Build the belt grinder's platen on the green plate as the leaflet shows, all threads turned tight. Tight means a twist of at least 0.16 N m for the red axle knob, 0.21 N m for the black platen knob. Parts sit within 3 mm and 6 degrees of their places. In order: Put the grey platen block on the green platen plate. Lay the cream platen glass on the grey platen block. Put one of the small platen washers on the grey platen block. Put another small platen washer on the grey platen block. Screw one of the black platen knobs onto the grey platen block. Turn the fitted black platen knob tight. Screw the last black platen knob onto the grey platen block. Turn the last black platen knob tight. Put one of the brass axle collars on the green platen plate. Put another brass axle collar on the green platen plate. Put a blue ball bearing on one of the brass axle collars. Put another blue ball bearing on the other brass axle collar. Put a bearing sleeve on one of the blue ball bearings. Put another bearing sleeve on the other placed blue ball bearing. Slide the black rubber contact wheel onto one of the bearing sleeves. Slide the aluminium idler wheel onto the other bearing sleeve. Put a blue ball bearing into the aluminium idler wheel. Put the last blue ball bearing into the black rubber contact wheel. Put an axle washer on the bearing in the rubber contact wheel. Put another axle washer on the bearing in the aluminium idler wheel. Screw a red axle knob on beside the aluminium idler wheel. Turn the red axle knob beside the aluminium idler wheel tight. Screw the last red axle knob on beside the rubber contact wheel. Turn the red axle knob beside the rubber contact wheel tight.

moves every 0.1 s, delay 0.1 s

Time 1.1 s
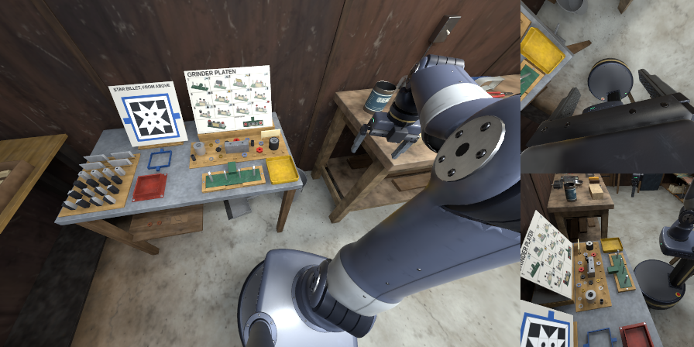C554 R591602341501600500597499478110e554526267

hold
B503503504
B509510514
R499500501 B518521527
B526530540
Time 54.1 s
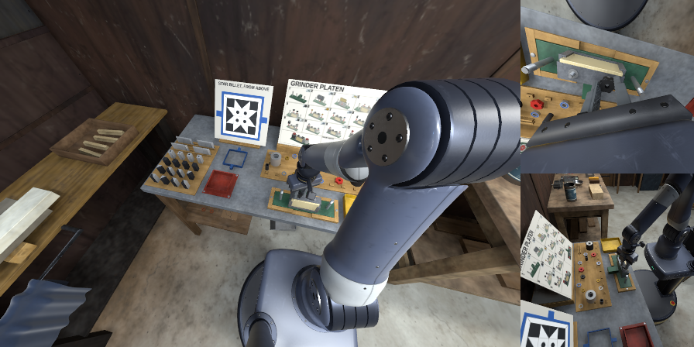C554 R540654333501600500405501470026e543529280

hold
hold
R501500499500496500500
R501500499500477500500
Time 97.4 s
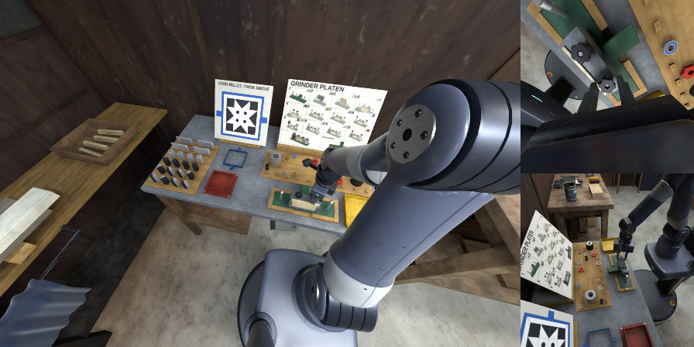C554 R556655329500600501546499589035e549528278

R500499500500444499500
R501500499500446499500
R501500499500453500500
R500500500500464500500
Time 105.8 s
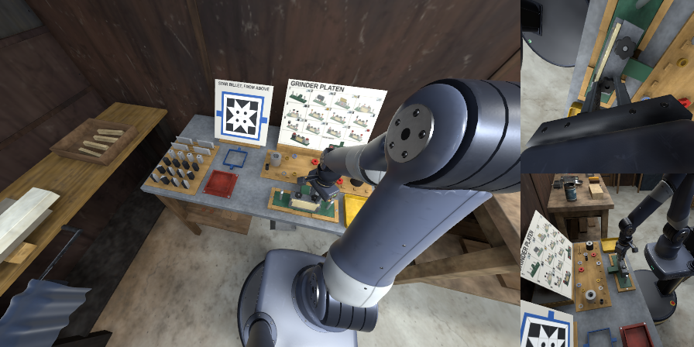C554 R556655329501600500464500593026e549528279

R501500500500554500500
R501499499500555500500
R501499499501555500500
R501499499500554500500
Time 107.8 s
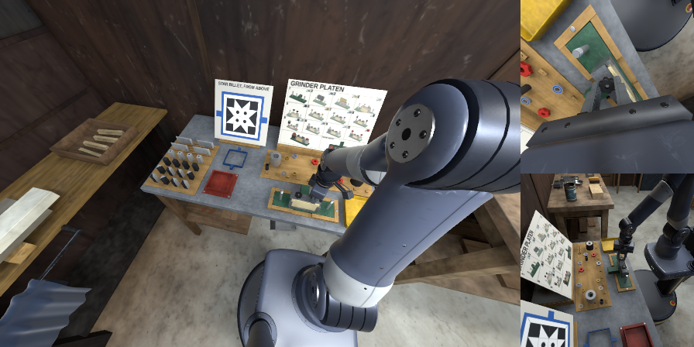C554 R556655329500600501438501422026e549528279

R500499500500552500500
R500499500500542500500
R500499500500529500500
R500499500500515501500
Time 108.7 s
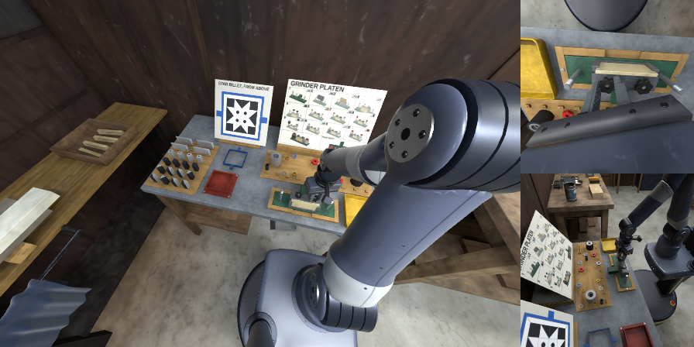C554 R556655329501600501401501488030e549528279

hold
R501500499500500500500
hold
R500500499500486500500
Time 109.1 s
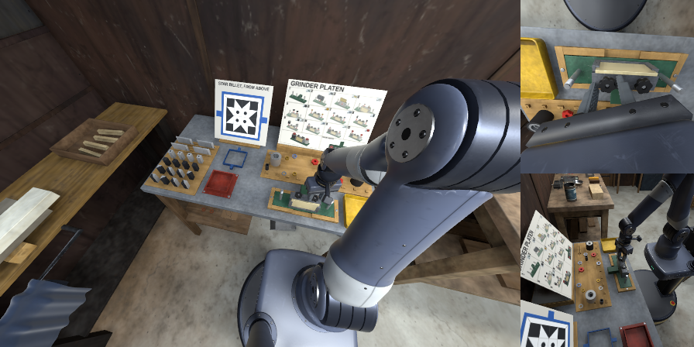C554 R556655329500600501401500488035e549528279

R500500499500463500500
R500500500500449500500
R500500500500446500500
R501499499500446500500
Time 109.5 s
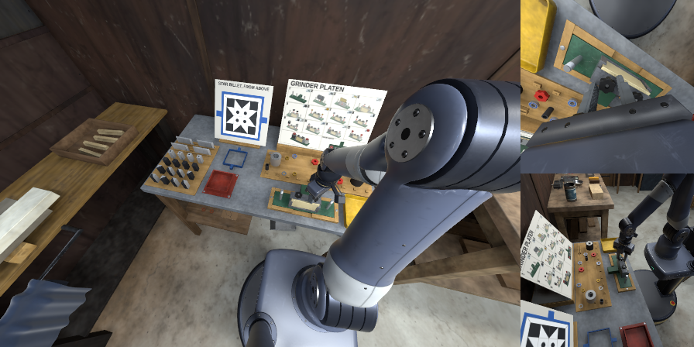C554 R556655329500600500423500436035e549528279

R501499499500445500500
R500500500500445500500
R500500500500446500500
R501500500500447500500
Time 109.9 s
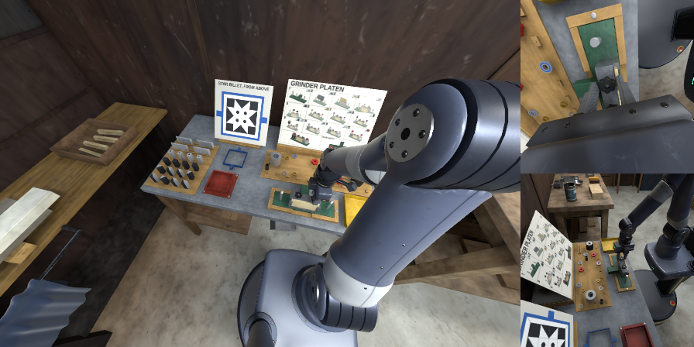C554 R556655329500600500508500400035e549528279

R501499499500446500500
R500499499500444500500
R500500499500445500500
R500500500500446500500
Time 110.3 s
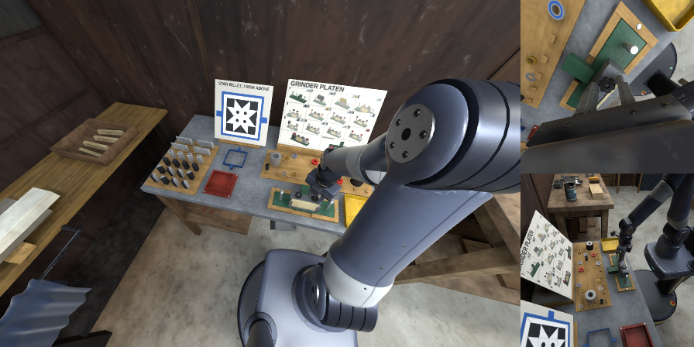C554 R556655329500600501579500439035e549528279

R500500500500446500500
R500500500500446500500
R501500499500445500500
R501499499500446500500
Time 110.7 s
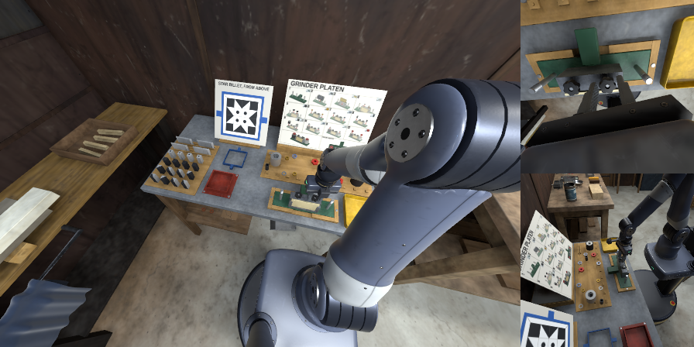C554 R556655329500600500598500518035e549528279

R500499499500446500500
R500500500500446500500
R500500500500445500500
R501499500500445500500
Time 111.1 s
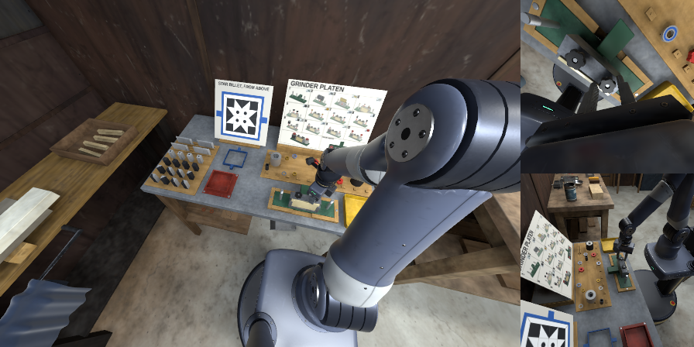C554 R556655329500600500562500579035e549528279

R501499500500445500500
R500500499500445500500
R500500499500445500500
R500500500501452500500
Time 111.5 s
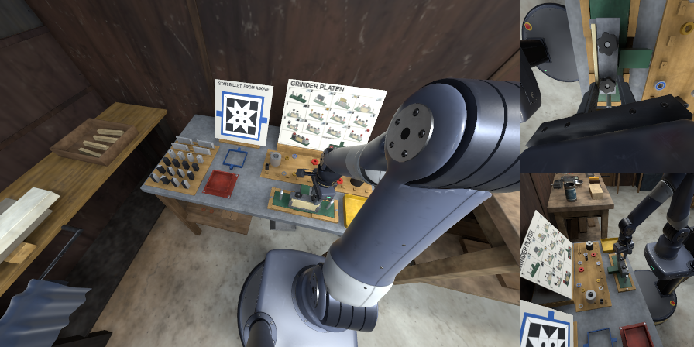C554 R556655329500600500483500598035e549528279

R501500500501464500500
R501499499500478500500
R500499499500492500500
hold
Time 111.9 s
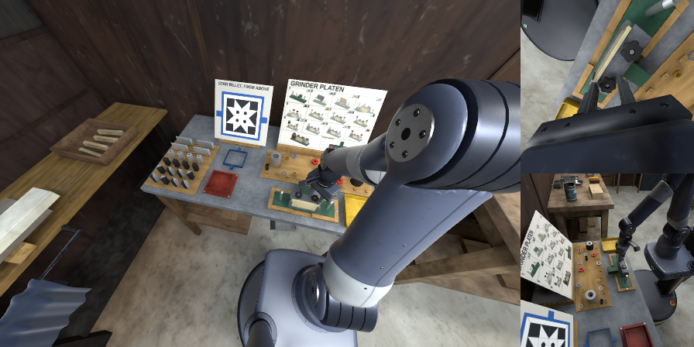C554 R556655329500600500440500580035e549528279

R500500500500500500485
hold
hold
hold
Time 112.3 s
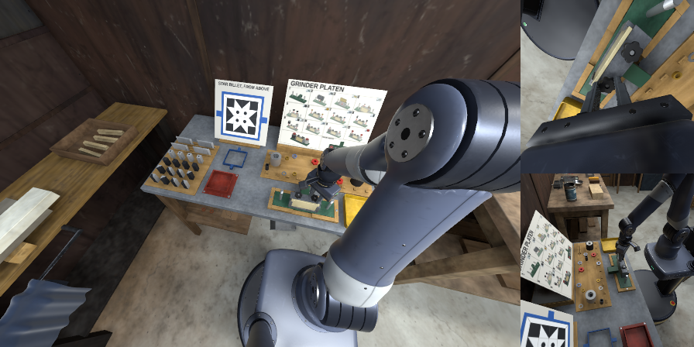C554 R556655329500600500440500580026e549528279

hold
R501500500500513500492
R501500500500534500500
R501500500500547500500
R501500500500551500500
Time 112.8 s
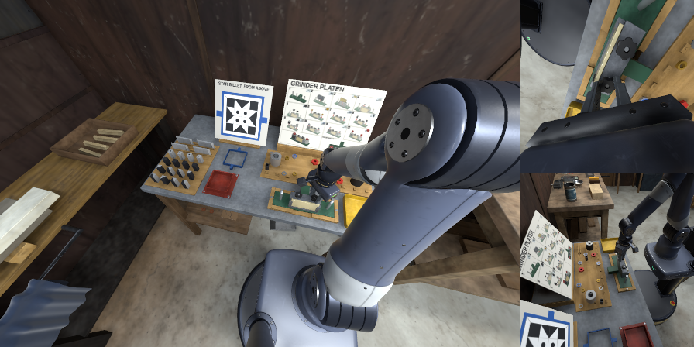C554 R556655329500600500460500592026e549528279

R501500499500552500500
R501500499500552500500
R501500499500550500500
R501500499500551500500
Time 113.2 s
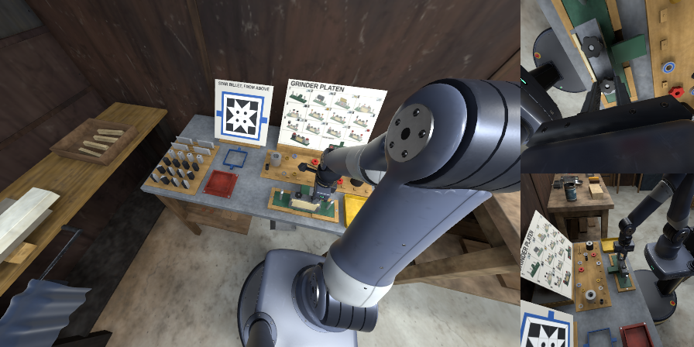C554 R556655329500600500536500593026e549528279

R500500499500550500500
R500500499500551500500
R501500499500550500500
R501500499500550500500
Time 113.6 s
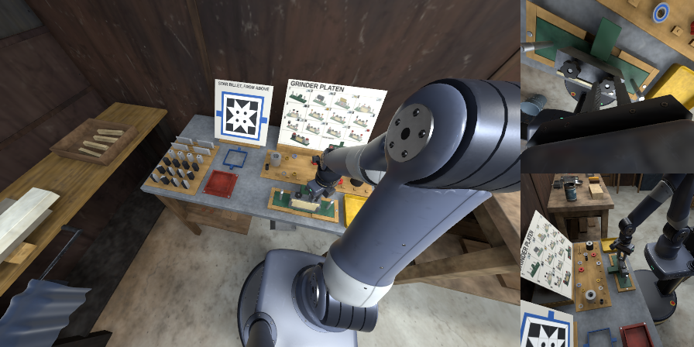C554 R556655329500600500592500540026e549528279

R501500499500550500500
R500500499500550500500
R500500499500551500500
R500500499500550500500
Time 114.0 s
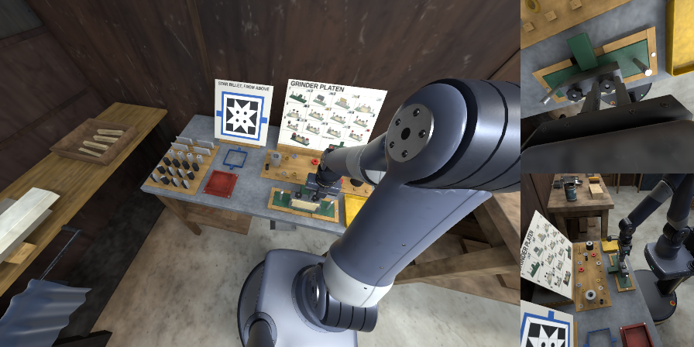C554 R556655329500600500594500465026e549528279

R500500499500551500500
R500500499500551500500
R500500499500551500500
R500500499500551500500
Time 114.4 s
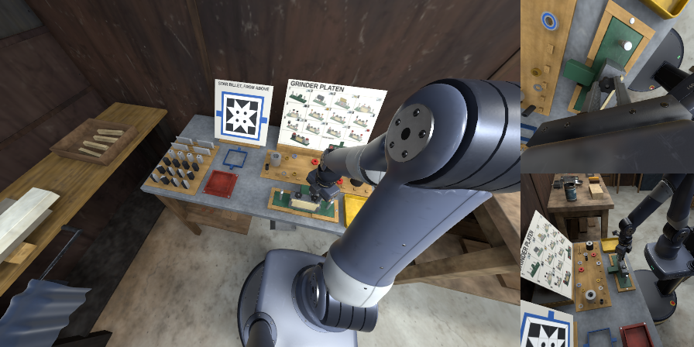C554 R556655329500600501533501406026e549528279

R500500499500551500500
R500500499500550500500
R500500499500550500500
R500500499500551500500
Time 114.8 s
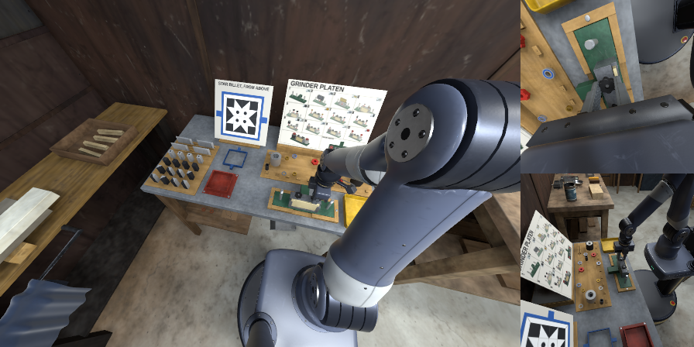C554 R556655329501600501458501409026e549528279

R500500500500551500500
R500500500500550501500
R500500500500543501500
R500500500500534500500
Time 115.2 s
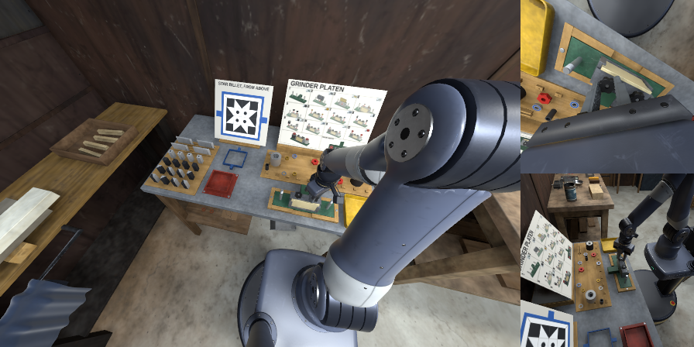C554 R556655329501600500407501464026e549528279

R500500500500520500500
R500500500500508500500
hold
hold
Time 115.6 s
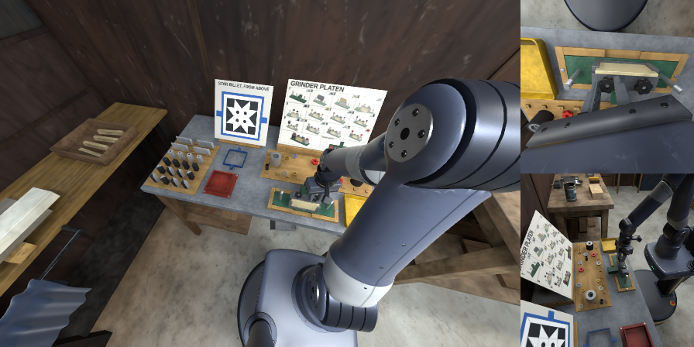C554 R556655329501600500401501488026e549528279

R500500500500500501510
R500500500500500501509
R500500500500500500500
hold
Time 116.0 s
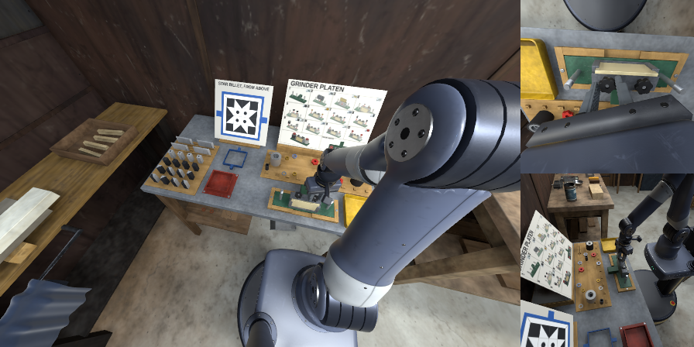C554 R556655329500600500401500488035e549528279

R501499499500495500500
R501499499500475500500
R500500499500455500500
R500500500500446500500
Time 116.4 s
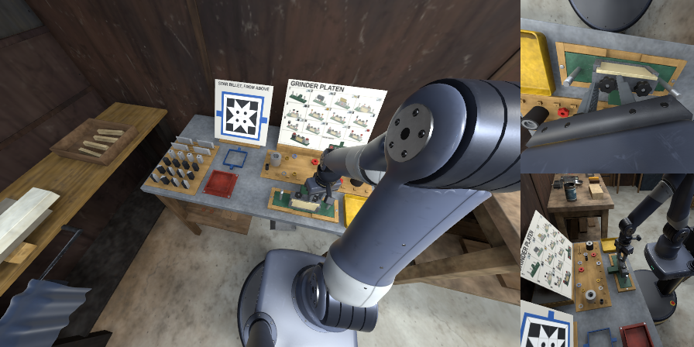C554 R556655329501600500404501472035e549528279

R501500500500446500500
R501499499500446500500
R500499499500446500500
R500500499500446500500
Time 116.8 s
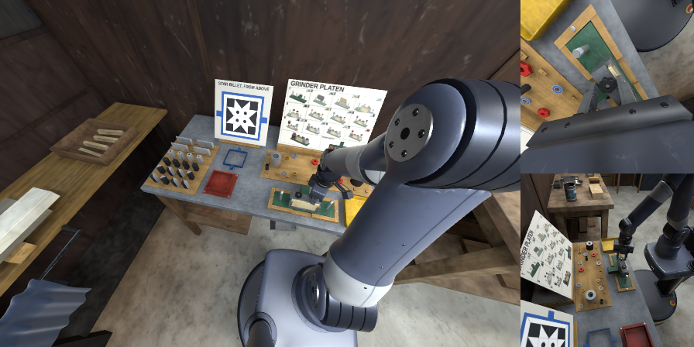C554 R556655329501600501465501406035e549528279

R500500500500446500500
R500500500499446500500
R500500499499445500500
R501500499500446500500
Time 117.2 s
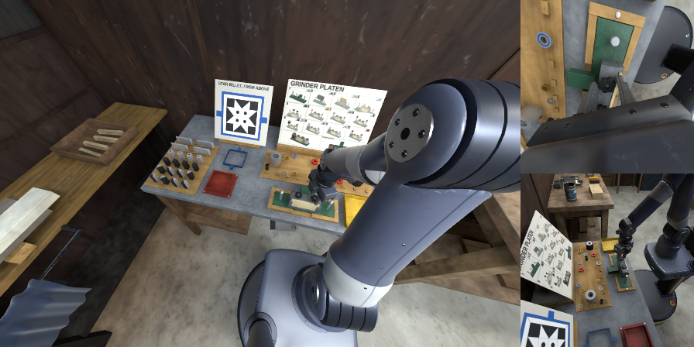C554 R556655329501600500537500407035e549528279

R501499500500445500500
R500499500500445500500
R500500500500446500500
R501500499500446500500
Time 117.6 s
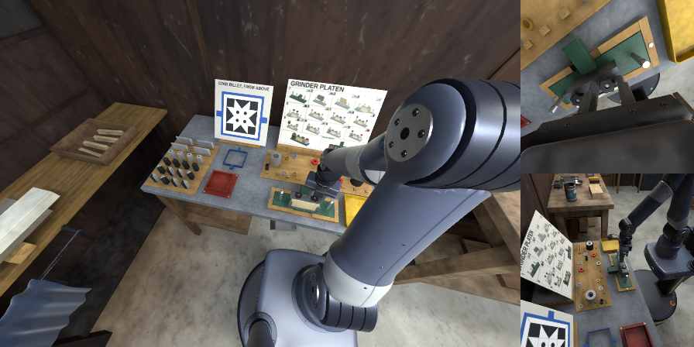C554 R556655329501600500597500475035e549528279

R501500499500444500500
R500499500500444500500
R500499500500445500500
R500500500500445500500
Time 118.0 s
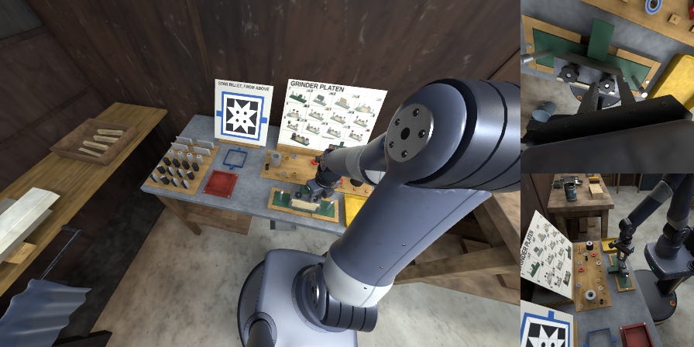C554 R556655329500600500589499546035e549528279

R500500499500446500500
R500500499500446500500
R501499499500445500500
R501499500500445500500
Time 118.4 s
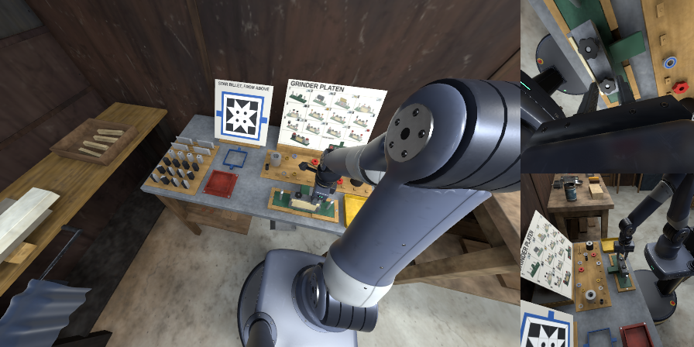C554 R556655329500600500525499597035e549528279

R500500500500449500500
R500500500500458500500
R501500500500471500500
R501500499500486500500
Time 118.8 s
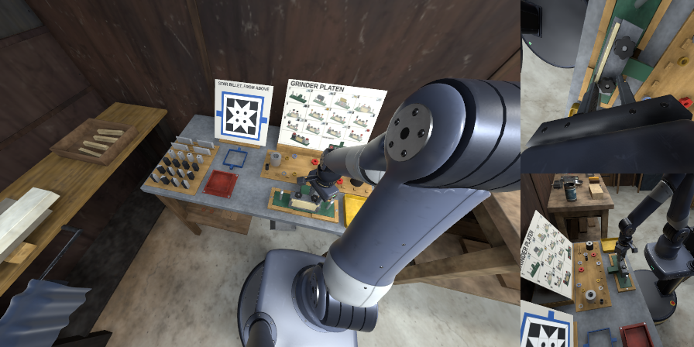C554 R556655329500600500451500587035e549528279

R500500499500495500500
hold
R500499500501500500479
hold
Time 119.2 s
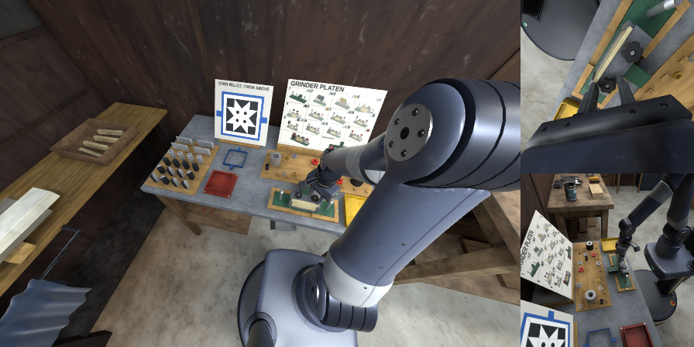C554 R556655329500600500440500580035e549528279

hold
hold
R500500499500506500500
R500500499500526500500
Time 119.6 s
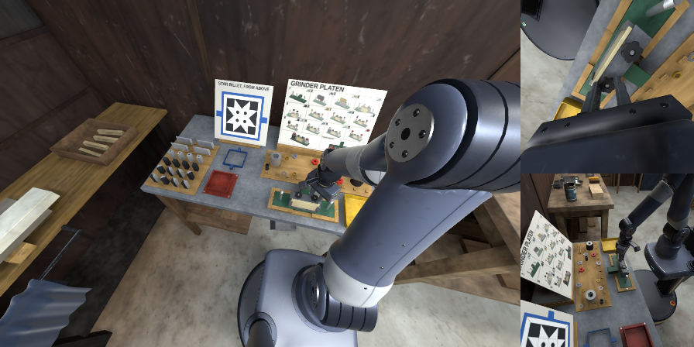C554 R556655329500600501440500580026e549528279

R500500499500545500500
R501500499500552500500
R501500499500554500500
R500500499500553500500
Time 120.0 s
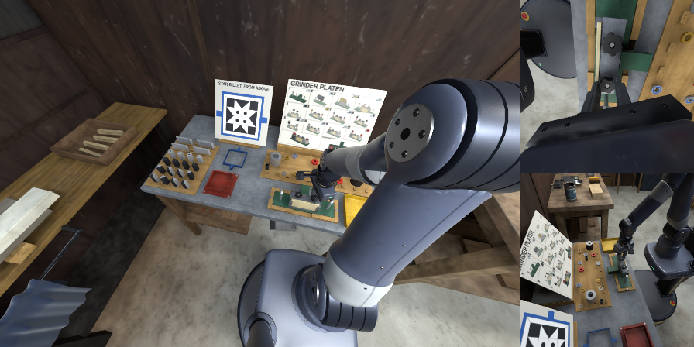C554 R556655329501600501494499600026e549528279

R500500499500554501500
R500500499500554501500
R500500499500555500500
R500500499500553500500
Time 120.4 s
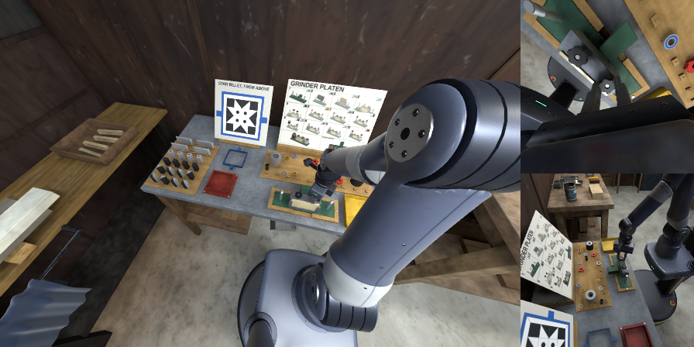C554 R556655329501600500576499565026e549528279

R500500499500555500500
R500500499500555500500
R500500499500554500500
R500500499500555500500
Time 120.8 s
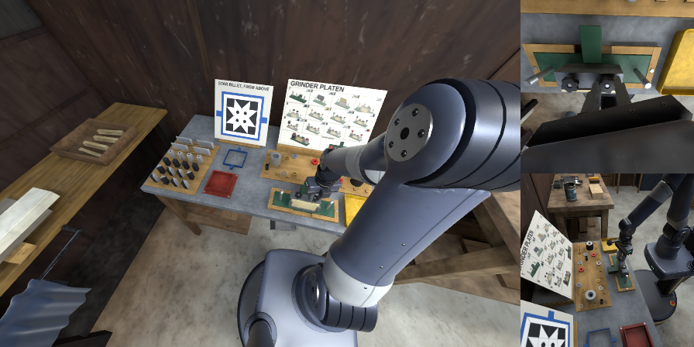C554 R556655329501600500600499499026e549528279

R500500499500555500500
R500500499500553500500
R500500499500554500500
R500500499500554500500
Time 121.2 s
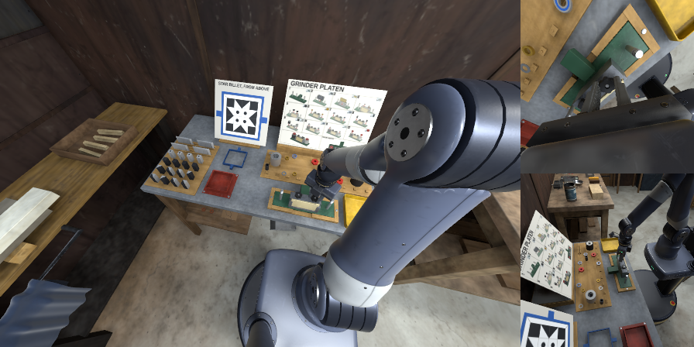C554 R556655329500600500566500425026e549528279

R500500499500555500500
R500500499500554500500
R500500499500554500500
R500500499500554500500
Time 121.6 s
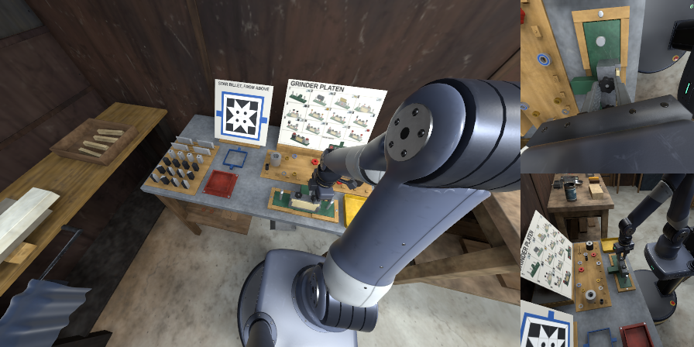C554 R556655329500600500480500402026e549528279

R500500499500553500500
R500500499500545500500
R500500500500536500500
R500500500500528500500
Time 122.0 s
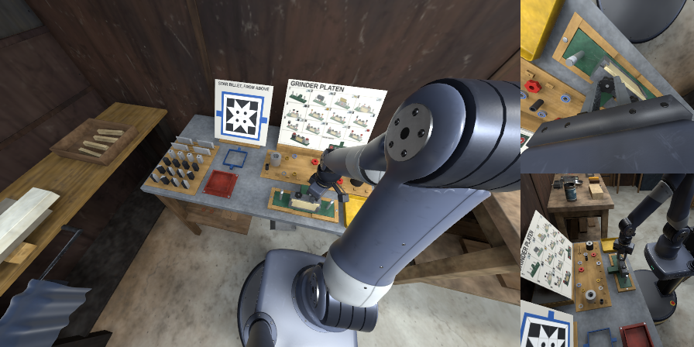C554 R556655329500600500423500436026e549528279

R500500500500521500500
R500500500500512500500
hold
hold
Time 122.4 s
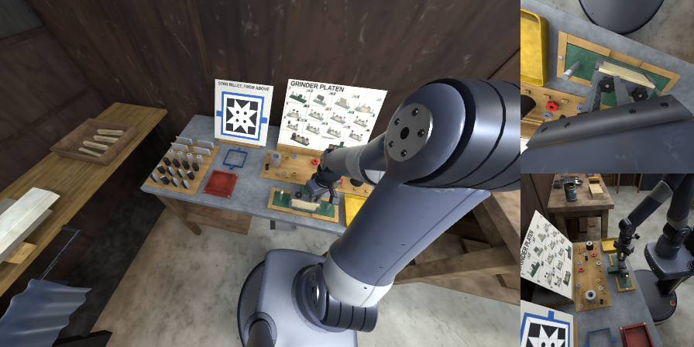C554 R556655329500600500407500462026e549529279

R500500499500501500510
hold
hold
hold
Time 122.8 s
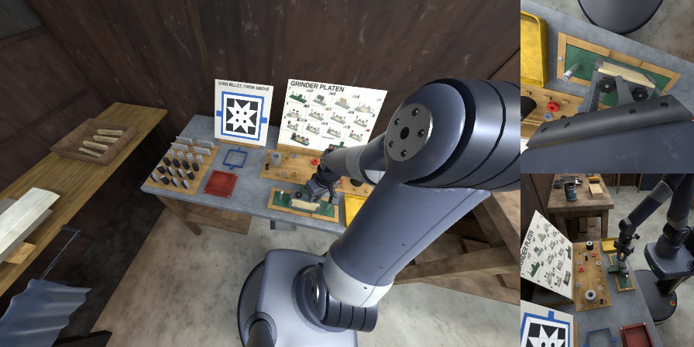C554 R556655329500600500407500463036e549529279

R501498500
R501491500
R500483501500499500493
R498479506500496500500
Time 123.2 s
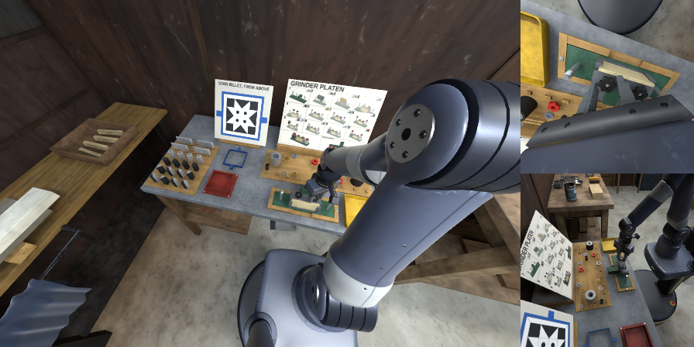C554 R556654329500600500407500463036e549528278

R496481514500493500500
R494492525500489500500
R492502533500485500500
R490508538500482500500
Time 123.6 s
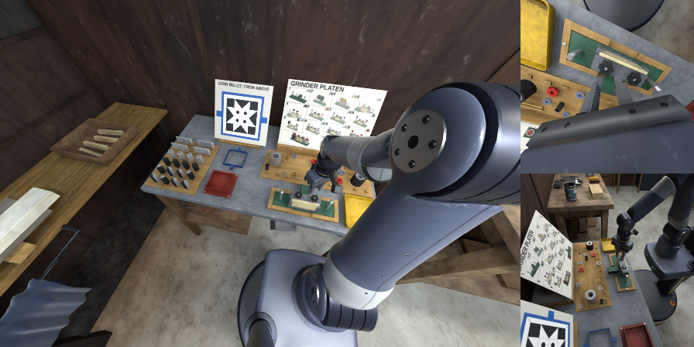C554 R554647336501600500411501454029e548528277

R490510538500482500500
R489512539500482500500
R489513540501481501500
R489514539501481501500
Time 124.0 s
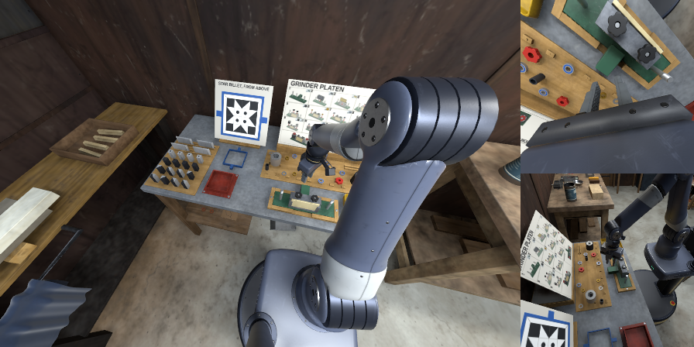C554 R549652355501600500430500429029e546536296

R491514536500483500500
R492511530501486500500
R494508523501489500500
R497504512501494500500
